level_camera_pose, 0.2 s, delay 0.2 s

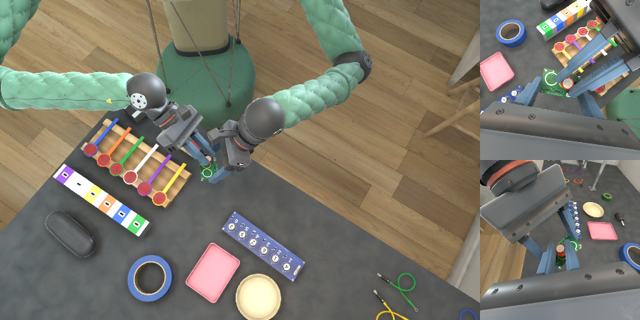R -82 823 295, 62 58 -53, -44 -30 -85, 18. L -71 850 281, -59 77 -25, -16 20 97, 69. Camera 976, 0 94 33, 100 0 0
R479706324562558447456470415018 L482712320441577475484520597069

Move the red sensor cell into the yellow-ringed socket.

R479708323562559448456471415000 L482712320441577475484520597059
